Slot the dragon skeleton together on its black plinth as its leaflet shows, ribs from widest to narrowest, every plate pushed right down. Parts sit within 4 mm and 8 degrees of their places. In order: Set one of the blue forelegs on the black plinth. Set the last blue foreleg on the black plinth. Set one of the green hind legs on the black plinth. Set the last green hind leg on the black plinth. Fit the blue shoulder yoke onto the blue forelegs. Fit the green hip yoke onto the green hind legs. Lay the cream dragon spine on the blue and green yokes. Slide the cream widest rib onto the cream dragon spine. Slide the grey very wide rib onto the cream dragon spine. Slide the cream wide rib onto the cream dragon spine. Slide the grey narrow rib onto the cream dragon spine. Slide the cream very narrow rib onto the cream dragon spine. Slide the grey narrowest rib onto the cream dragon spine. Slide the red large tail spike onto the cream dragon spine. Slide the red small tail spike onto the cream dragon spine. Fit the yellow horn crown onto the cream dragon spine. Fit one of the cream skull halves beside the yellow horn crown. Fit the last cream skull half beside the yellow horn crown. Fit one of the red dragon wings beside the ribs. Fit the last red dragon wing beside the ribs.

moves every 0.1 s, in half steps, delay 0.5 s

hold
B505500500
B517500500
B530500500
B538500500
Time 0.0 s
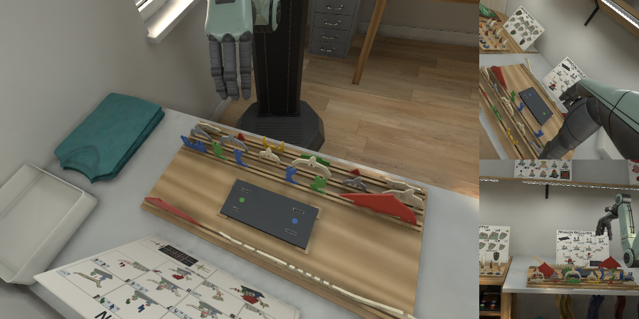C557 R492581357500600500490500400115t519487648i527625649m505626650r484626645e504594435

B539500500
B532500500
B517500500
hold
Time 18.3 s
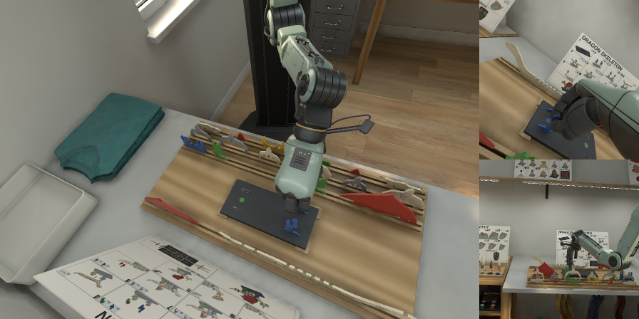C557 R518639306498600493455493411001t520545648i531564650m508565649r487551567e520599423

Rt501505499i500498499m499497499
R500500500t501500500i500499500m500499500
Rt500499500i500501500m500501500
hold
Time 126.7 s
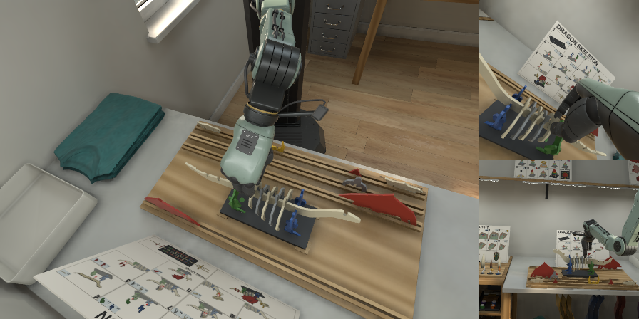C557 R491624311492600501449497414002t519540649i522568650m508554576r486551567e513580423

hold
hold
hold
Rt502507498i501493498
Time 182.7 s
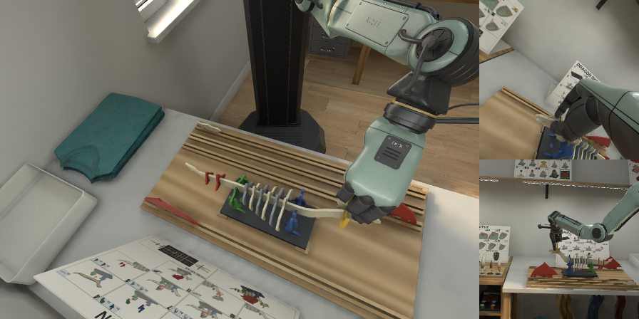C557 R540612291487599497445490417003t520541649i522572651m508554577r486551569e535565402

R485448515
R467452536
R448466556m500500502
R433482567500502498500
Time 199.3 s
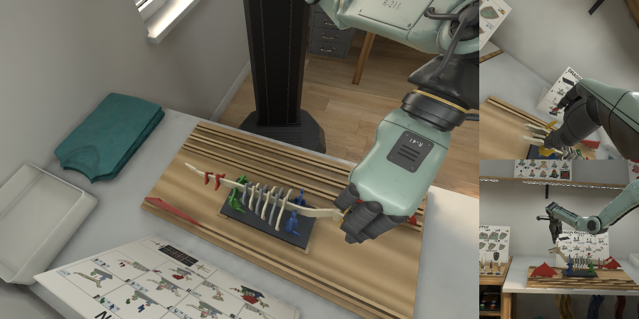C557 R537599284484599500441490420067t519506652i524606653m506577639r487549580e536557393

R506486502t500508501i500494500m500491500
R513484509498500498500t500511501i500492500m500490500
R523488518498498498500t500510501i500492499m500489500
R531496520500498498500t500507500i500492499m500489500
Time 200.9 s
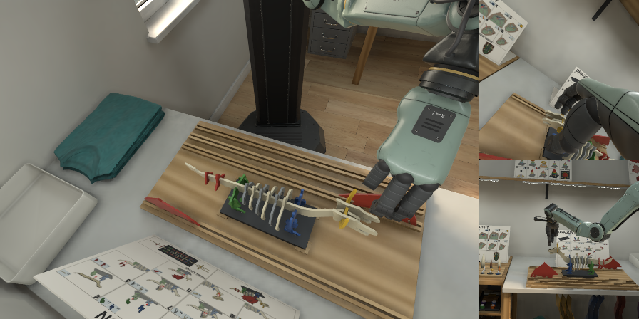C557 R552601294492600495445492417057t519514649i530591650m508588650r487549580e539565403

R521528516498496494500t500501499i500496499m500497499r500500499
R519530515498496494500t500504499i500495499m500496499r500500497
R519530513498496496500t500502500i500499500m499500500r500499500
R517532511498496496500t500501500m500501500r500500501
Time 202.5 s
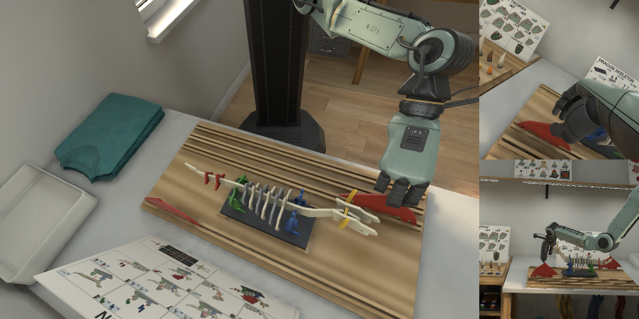C557 R567626304507599489454494412016t520539648i531574650m508574649r487549580e537574417

R498528500498500502500
R500530500
R502530502
R500526500
R498522500i500499500m500499500
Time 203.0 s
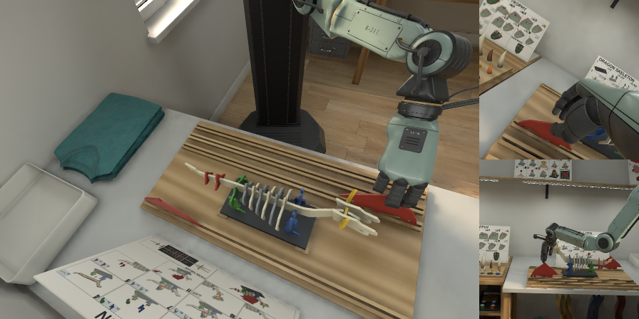C557 R567628304507599489454494412016t520539648i531574650m508574649r487549580e537575417

R498514500t500504500i500496500m500496500
R500508500
Ri500495500m500496500
Rt500503500i500495500m500496500
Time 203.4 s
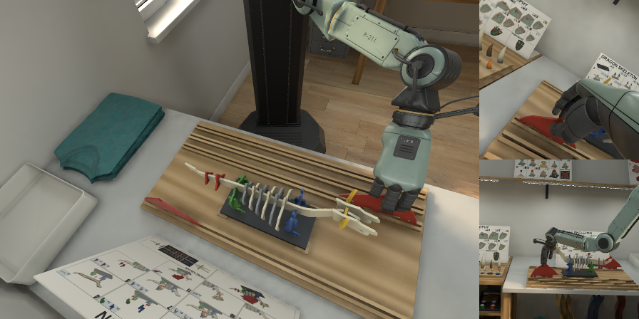C557 R567634304506599489454493412016t520539648i531574650m508574649r487549580e537575417

R500500500t500503500i500495500m500496500
Rt500503500i500495500m500496500
Rt500504500i500495500m500496500
Rt499500500i500499500m500501500
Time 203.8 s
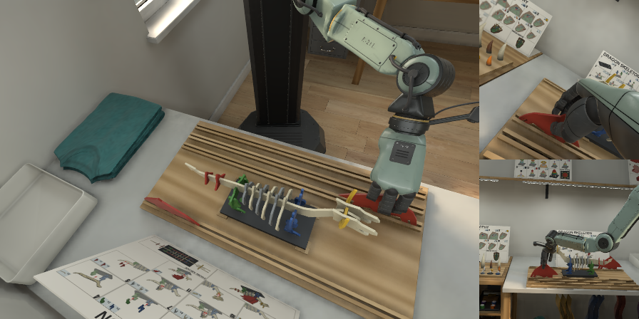C557 R567638304506599489454493412010t520541648i531571650m508571649r487549580e537575417

Rt500506498i499497498m500499499r500500499
Rt501512496i498495498m500496498r500500496
R500500500t502515495i498493497m499493497
R500490500r500500496
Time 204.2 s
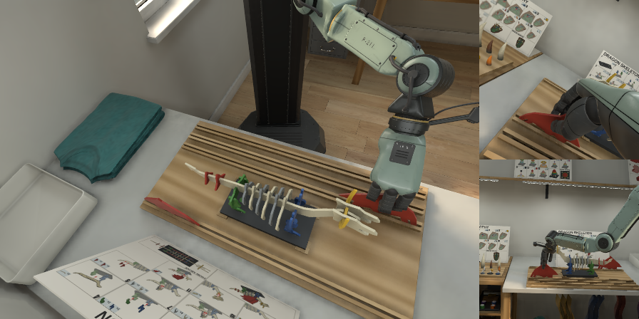C557 R567638304506599489454493412003t520544649i531566650m508567650r487549580e537575417

R500480500t501514495i499492497r500500497
R500466500r500500497
R500452500r500500497
R496438500r500501497
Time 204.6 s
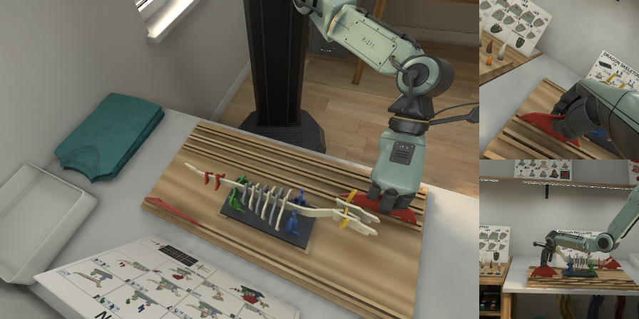C557 R567638304506599489454493412001t520545648i531565650m508566649r487549579e537575417

R494428500
R486414497r500501497
R476404496
R464404495r500501497
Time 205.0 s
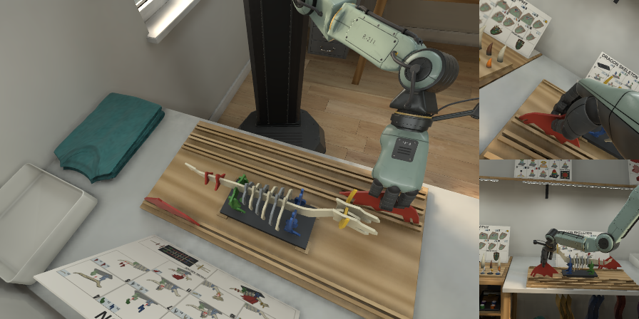C557 R567634304506599488454493412000t520546648i531564650m508565649r487549574e537575417

R454408493
R444412492
R434420491
R429428491502500502500
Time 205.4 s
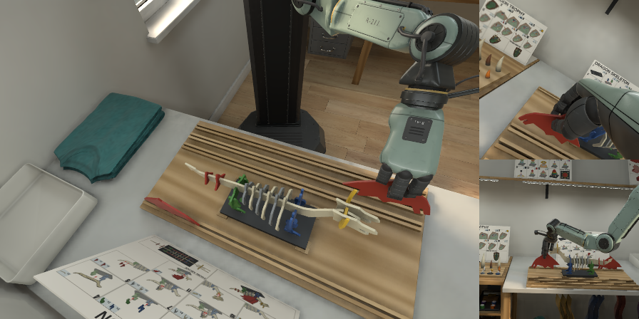C557 R565618304506599488454492412000t520546648i531564650m508565649r486550571e536575417

R423432488504500504500
R417442488507500511500
R413454485511500519500
R409468485514500525500
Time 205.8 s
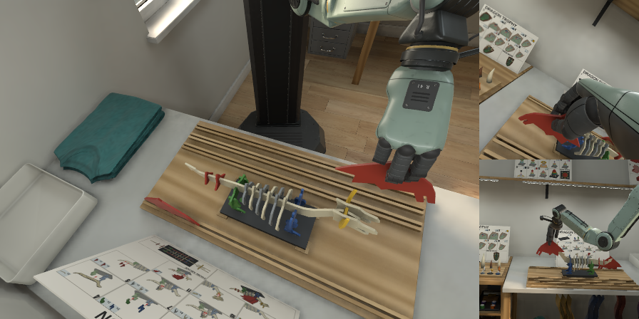C557 R556598303507599488454492412000t520546648i531564650m508565649r486551568e534574414

R407480485516500529500
R409502485516502533500
R413526485516502531500
R431552489514500527500
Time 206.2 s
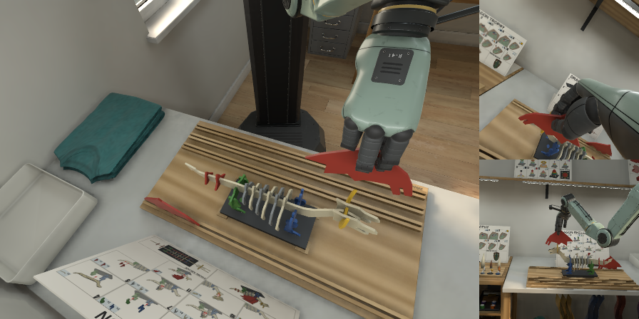C557 R539583300503600491454493411000t520546648i531564650m508565649r486551568e529570407

R452568492510498521500
R476568496505500512500
R494558500
R500542500
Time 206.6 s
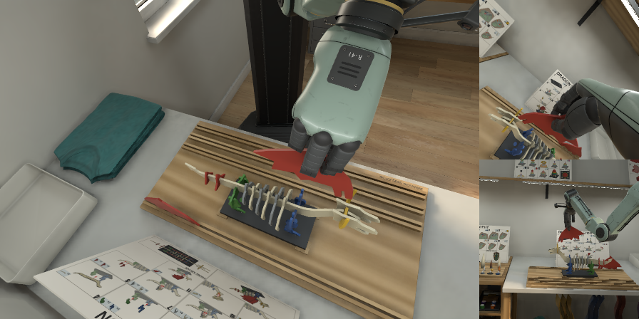C557 R517579297482598502455494411000t519546648i531564650m507565649r486551568e526565400

R502524500498498502500
R500512500
Rt503514496i498491497r500501499
hold
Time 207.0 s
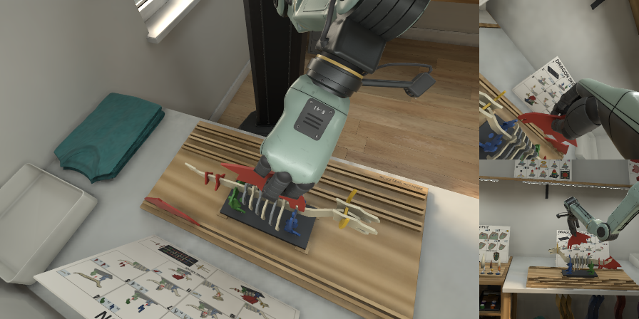C557 R505591296467594511456495410000t519546648i531564650m507565649r486551568e523565399

R502500502
hold
hold
hold
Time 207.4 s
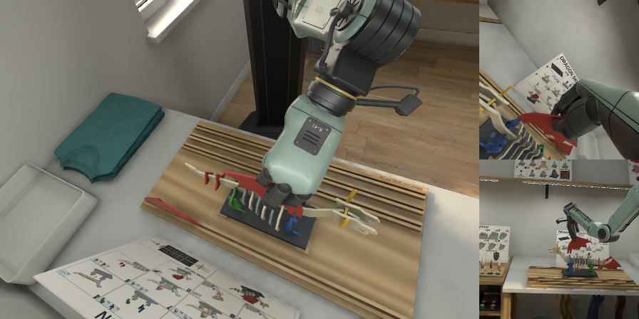C557 R505598296466594510457494410000t519546648i531564650m507565649r486551568e523567401

R502502500502504506500
R504504500503506510500
R504506498
R502508500500502502500
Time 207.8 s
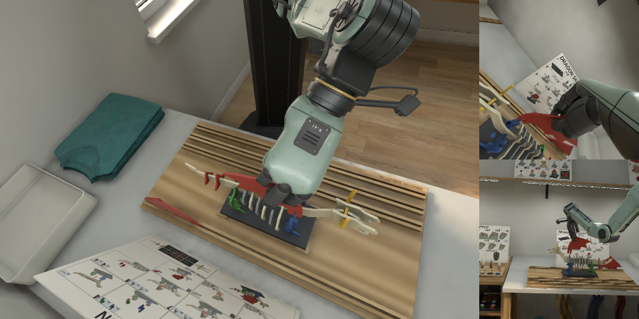C557 R505598296466594510457494410000t520546649i531564650m507566649r486552567e523567402

R500510500
R498510500
R500510500
R500510502
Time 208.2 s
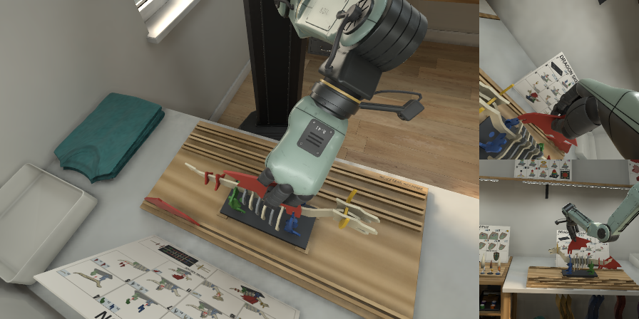C557 R505598296463592512455493411000t520546649i531564650m507566649r486552567e525566401

R500510502
R500510500
R500510500
R500510500
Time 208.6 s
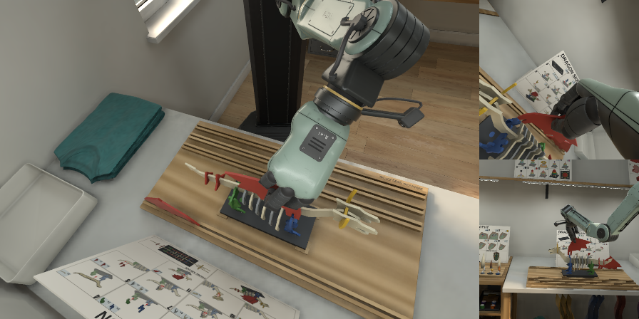C557 R505601296462592512454493411000t520546649i531564650m507566649r486552567e525566401

R500510500
R500510500
R500510502
R500510502
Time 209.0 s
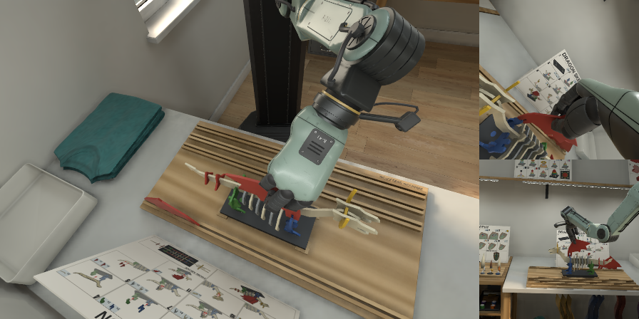C557 R505603296462592512454493412000t520546649i531564650m507566649r486552567e525567401

R500510500
R500510500
R500510500
R500508500
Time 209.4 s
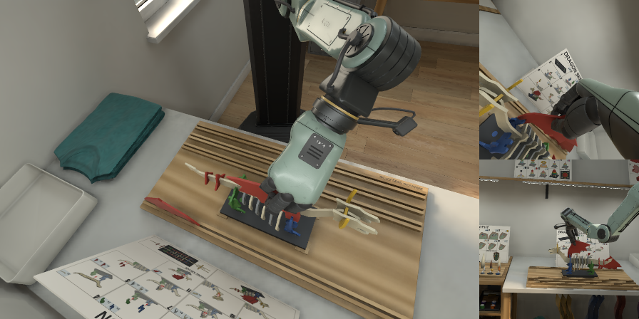C557 R505605296462592512454493411000t520546649i531564650m507566649r486552567e525567402

R500508500t503514495i497491496
R500508500
R500506500
hold
